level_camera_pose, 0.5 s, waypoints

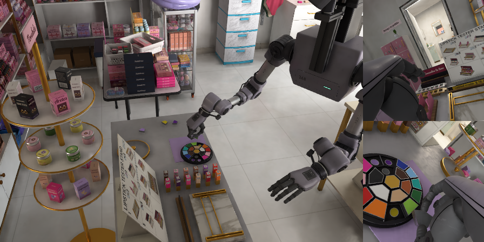R 77 1062 1338, 1 100 8, -87 5 -49, 11, tips 15 27 108, 22 62 109, 5 44 64, -12 42 57, -27 39 52. L 368 880 790, -54 84 -4, 73 49 47, 96, tips 15 12 123, 26 -105 124, 5 -106 125, -16 -106 122, -40 -102 103. Base. Camera 1102, 0 58 81, 100 0 0
R519765584501600508413505451011t500500500i500500500m500500500r500500500l500500500 L592720448446584496573549547096t500500500i500500500m500500500r500500500l500500500 B500500500

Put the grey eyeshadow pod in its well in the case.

R519766556501599513466513407000t502506498i500495498m500500499r500501499l500501499 L592720447446584496573549547096
